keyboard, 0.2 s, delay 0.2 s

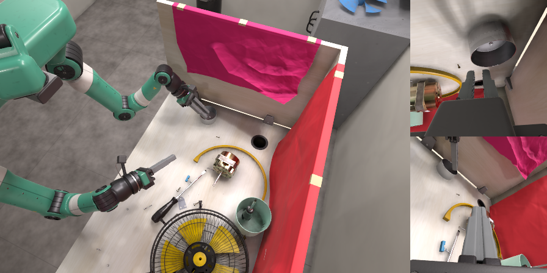R -118 798 379, 72 24 65, 59 -71 -39, 0. L -2 889 632, 63 75 -20, 40 -9 91, 12. Base. Camera 1714, 0 86 50, 100 0 0

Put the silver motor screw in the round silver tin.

L> a3 f3 s51 k3 e4 l2
